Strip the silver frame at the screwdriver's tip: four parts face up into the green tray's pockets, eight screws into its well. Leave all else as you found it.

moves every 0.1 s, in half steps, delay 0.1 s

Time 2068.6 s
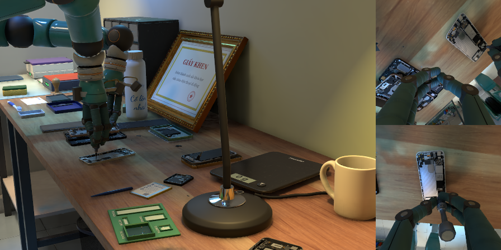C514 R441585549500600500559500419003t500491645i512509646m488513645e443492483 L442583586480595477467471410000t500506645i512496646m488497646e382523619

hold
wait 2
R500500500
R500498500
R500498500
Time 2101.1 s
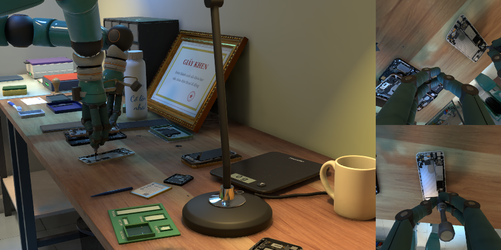C514 R441585549500600500559500419003t500491645i512509646m488513645e443490484 L442583586480595477467471410000t500506645i512496646m488497646e382523619

Rt500521488i500490495m500477489
Rt500521489
Ri500490496
hold
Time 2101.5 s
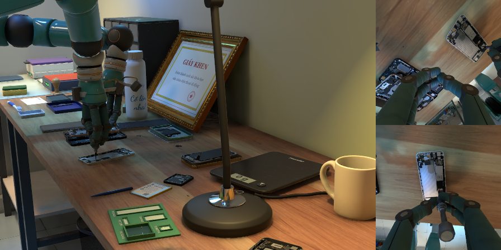C514 R440585549500600500559500419003t500491645i512509646m488513645e443490484 L442583586480595477467471410000t500506645i512496646m488497646e382523619

hold
hold
hold
hold
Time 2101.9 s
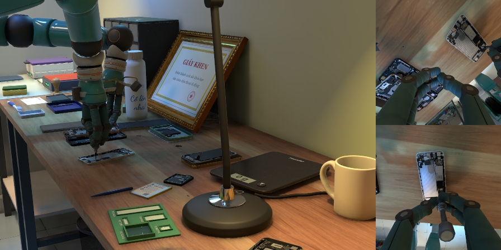C514 R440585549500600500559500419003t500491645i512509646m488513645e443490484 L442583586480595477467471410000t500506645i512496646m488497646e382523619

hold
hold
hold
R498504500500470500500
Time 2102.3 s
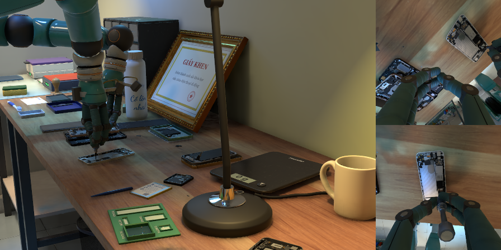C514 R440585549500600500559500419003t500491645i512509646m488513645e443490484 L442583586480595477467471410000t500506645i512496646m488497646e382523619

R496504501500440500500e502504498
R496504501498416500500
R496504499498404500500
R495504497498398500500e505514493
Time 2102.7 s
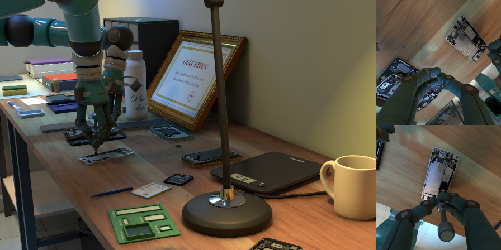C514 R440585549500600500589500454003t500491645i512509646m488513645e443491483 L442583586480595477467471410000t500506645i512496646m488497646e382523619

R495504497500396500500
R497504496500396500500e505512491
R497504496498396500500
R497506494498396500500e503510495
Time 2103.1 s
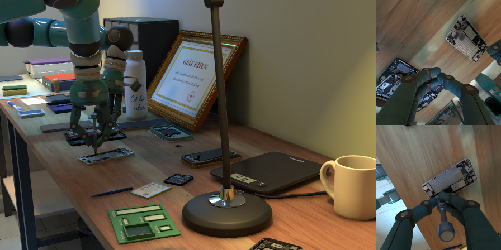C514 R439585549500600500596500527003t500491645i512509646m488513645e444494482 L442583586480595477467471410000t500506645i512496646m488497646e382523619

R499504494498404500500
R499504496500438502500
R500506498500476502500
hold
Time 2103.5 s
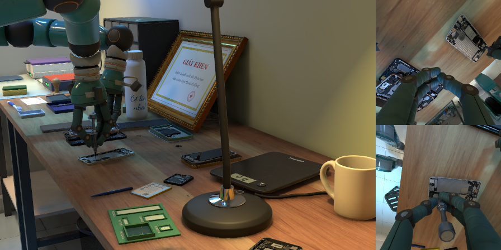C514 R439585548500600500568500574003t500491645i512509646m488513645e445495480 L442583586480595477467471410000t500506645i512496646m488497646e382523619

hold
hold
hold
hold
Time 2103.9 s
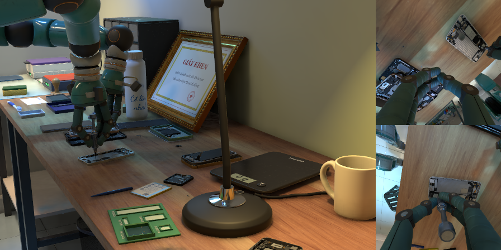C514 R439585548500600500567500574003t500491645i512509646m488513645e445496480 L442583586480595477467471410000t500506645i512496646m488497646e382523619

hold
hold
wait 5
R500504498498470500500
R499504496498438500500e502504498
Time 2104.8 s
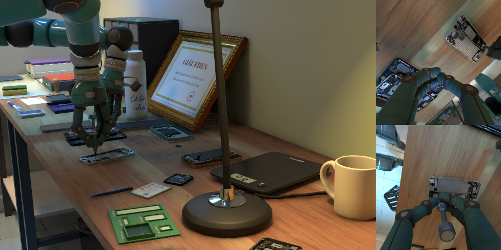C514 R439585548500600500566500575003t500491645i512509646m488513645e445496480 L442583586480595477467471410000t500506645i512496646m488497646e382523619

R499504496498414500500
R499504494498402500500
R501504494500396500500e503508491
R501504496500394500500
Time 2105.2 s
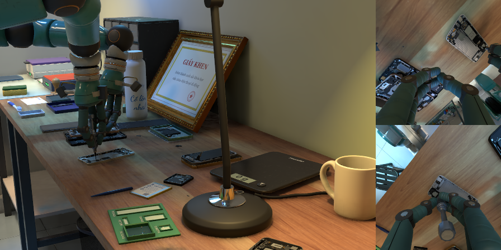C514 R439585548500600500508500600003t500491645i512509646m488513645e445497479 L442583586480595477467471410000t500506645i512496646m488497646e382523619

R501504496498394500500
R504504497498396500500e502510500
R504504497498396500500
R504504497498402500500
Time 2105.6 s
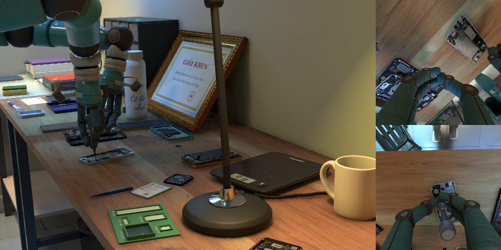C514 R440585547500600500436500577003t500491645i512509646m488513645e446499478 L442583586480595477467471410000t500506645i512496646m488497646e382523619

R502504498498436500500
hold
hold
hold
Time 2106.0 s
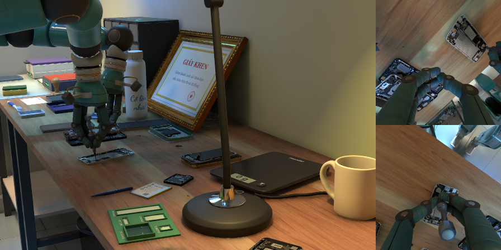C514 R440585547500600500412500548003t500491645i512509646m488513645e446500477 L442583586480595477467471410000t500506645i512496646m488497646e382523619

hold
hold
hold
hold
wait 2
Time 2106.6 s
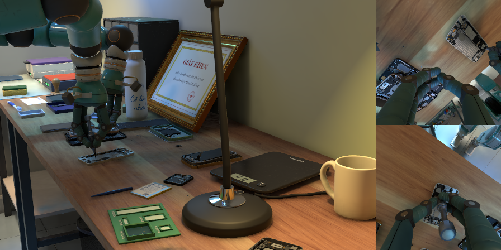C514 R440585547500600500412500548003t500491645i512509646m488513645e446500477 L442583586480595477467471410000t500506645i512496646m488497646e382523619

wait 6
R500502498
R500500498
R498498500
R498500500t500518491i500492497m500479490
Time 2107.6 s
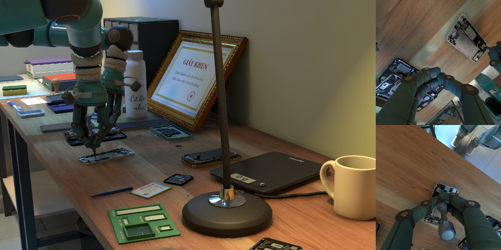C514 R440585547500600500412500548003t500491645i512509646m488513645e446500477 L443583586480595477467471410000t500506645i512496646m488497646e382523619

Rt500514493i500495498m500482492
R500504500
hold
R500506500t500515493i500494498m500481492
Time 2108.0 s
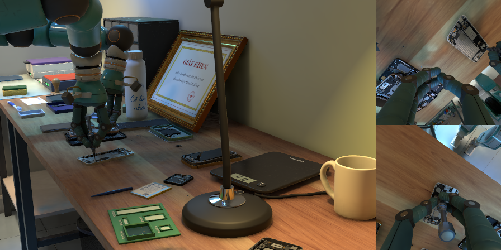C514 R440585547500600500412500548004t500490645i512509646m488513646e446500477 L442583586480595477467471410000t500506645i512496646m488497646e382523619

Rt500517491i500492497m500480491e500498500
Rt500520490i500491496m500478490
Rt500520489i500490496m500477489
hold
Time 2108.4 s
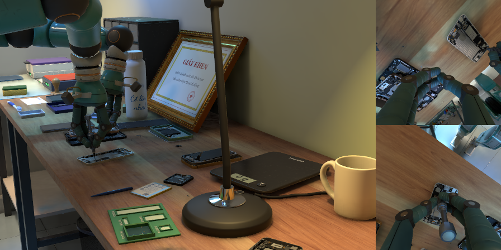C514 R440585547500600500412500548003t500491645i512509646m488513645e446500478 L442583586480595477467471410000t500506645i512496646m488497646e382523619

hold
hold
hold
hold
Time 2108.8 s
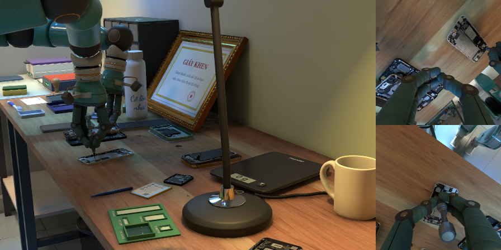C514 R440585547500600500412500548003t500491645i512509646m488513645e446500478 L442583586480595477467471410000t500506645i512496646m488497646e382523619

hold
hold
hold
hold
hold
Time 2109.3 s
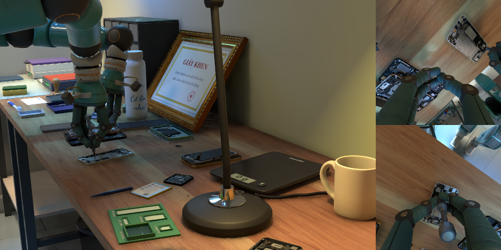C514 R440585547500600500412500548003t500491645i512509646m488513645e446500478 L442583586480595477467471410000t500506645i512496646m488497646e382523619

hold
R500502500
R500500498
R500500498
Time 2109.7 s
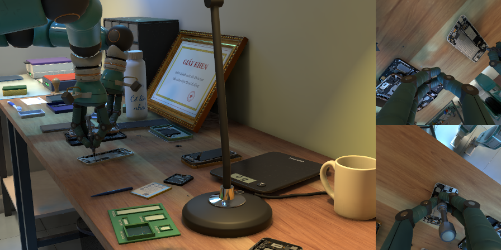C514 R440585547500600500412500548003t500491645i512509646m488513645e446500478 L442583586480595477467471410000t500506645i512496646m488497646e382523619

Rt500515493i500494498m500481492
Rt500514494i500495498m500482492
R498502500
R498504500
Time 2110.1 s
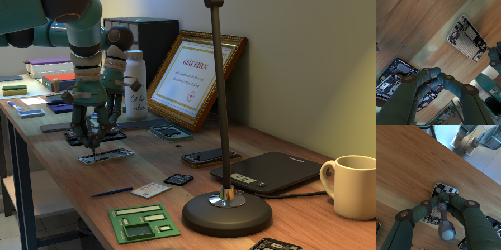C514 R440585547500600499412500548004t500490645i512509646m488513646e446499477 L442583586480595477467471410000t500506645i512496646m488497646e382523619

R500506500
Rt500517492i500493497m500481491
Rt500519490i500491496m500479490
Rt500521489i500490496m500477489
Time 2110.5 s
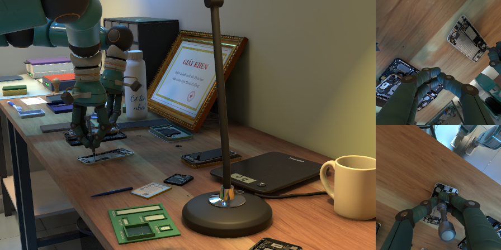C514 R440585547500600500412500548003t500490645i512509646m488513645e446500477 L442583586480595477467471410000t500506645i512496646m488497646e382523619

hold
hold
hold
hold
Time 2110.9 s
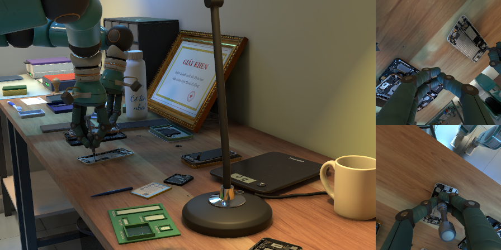C514 R440585547500600500412500548003t500491645i512509646m488513645e446500477 L442583586480595477467471410000t500506645i512496646m488497646e382523619

hold
hold
hold
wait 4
R500502498
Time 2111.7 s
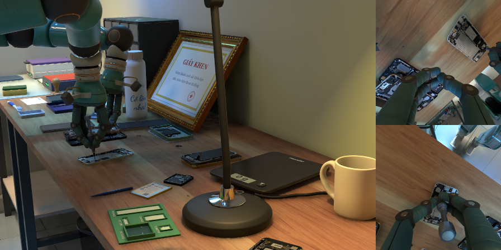C514 R440585547500600500412500548003t500491645i512509646m488513645e446500477 L442583586480595477467471410000t500506645i512496646m488497646e382523619

R500498498
hold
Rt500518490i500492496m500479490
R498502500t500514493i500495498m500482492
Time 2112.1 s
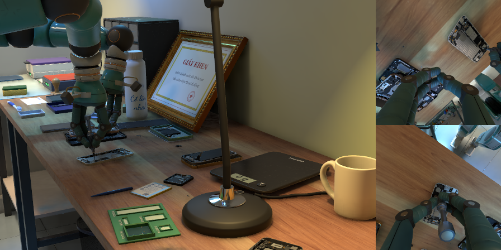C514 R440585546500600499412500548003t500491645i512509646m488513645e446499477 L443583586480595477467471410000t500506645i512496646m488497646e382523619

hold
R500504500
hold
Rt500515493i500494498
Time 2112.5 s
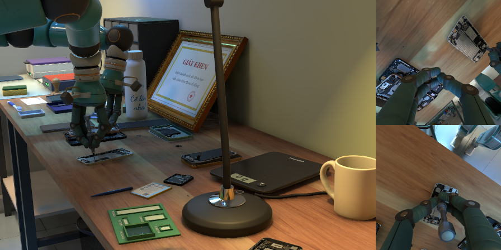C514 R440585547500600500412500548004t500490645i512509646m488513645e446500477 L442583586480595477467471410000t500506645i512496646m488497646e382523619

Rt500518491i500492497m500480491
Rt500520490i500491496m500478490
Rt500521489i500490495m500478489
R500504500
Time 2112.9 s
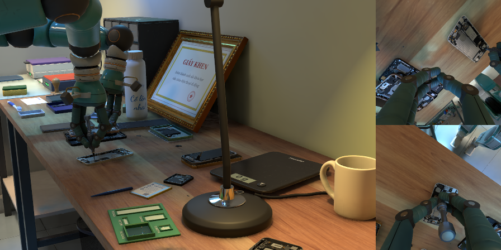C514 R440585547500600500412500548003t500491645i512509646m488513645e446500477 L442583586480595477467471410000t500506645i512496646m488497646e382523619

hold
hold
hold
hold
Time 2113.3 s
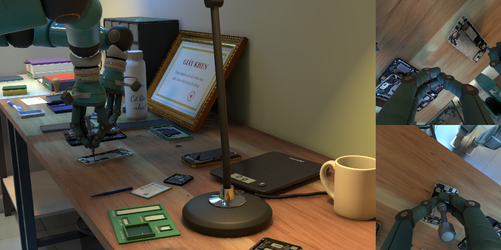C514 R440585547500600500412500548003t500491645i512509646m488513645e446500477 L442583586480595477467471410000t500506645i512496646m488497646e382523619

hold
hold
hold
hold
hold
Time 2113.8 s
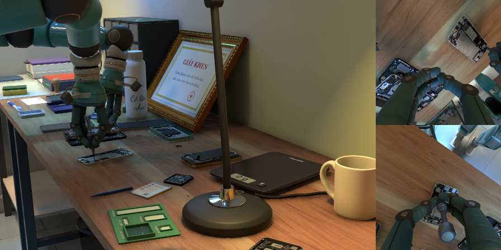C514 R440585547500600500412500548003t500491645i512509646m488513645e446500477 L442583586480595477467471410000t500506645i512496646m488497646e382523619

R500502500
R500498500
hold
R500500498t500518490i500492497m500479490
Rt500514493i500496498m500482492
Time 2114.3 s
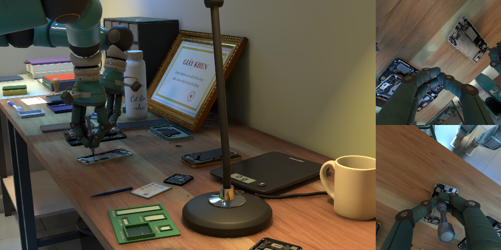C514 R440585547500600499412500548003t500491645i512509646m488513645e446500477 L443583586480595477467471410000t500506645i512496646m488497646e382523619

R500502500
R500504500
hold
R500504500t500515493i500494498
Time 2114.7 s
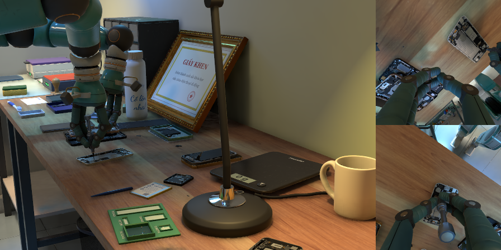C514 R439585546500600500412500548004t500490645i512509646m488513645e446500477 L442583586480595477467471410000t500506645i512496646m488497646e382523619

Rt500518491i500492497m500480491
Rt500520490i500491497m500478490
Rt500521489i500490496m500478489
hold
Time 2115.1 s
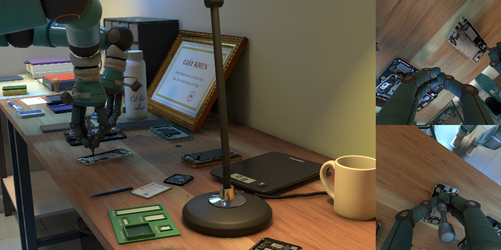C514 R439585546500600500412500548003t500491645i512509646m488513645e446500477 L442583586480595477467471410000t500506645i512496646m488497646e382523619

hold
hold
hold
hold
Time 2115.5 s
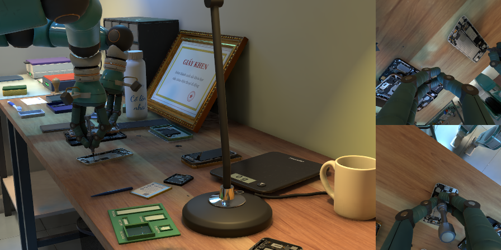C514 R439585546500600500412500548003t500491645i512509646m488513645e446500477 L442583586480595477467471410000t500506645i512496646m488497646e382523619

hold
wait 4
R500502500
R500498500
hold
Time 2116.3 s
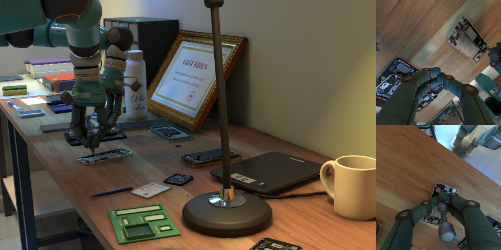C514 R439585546500600499412500548003t500491645i512509646m488513645e446500477 L442583586480595477467471410000t500506645i512496646m488497646e382523619

Rt500518490i500492497m500479490
R500502500t500514493i500496498m500482492
R500504500
R500504500
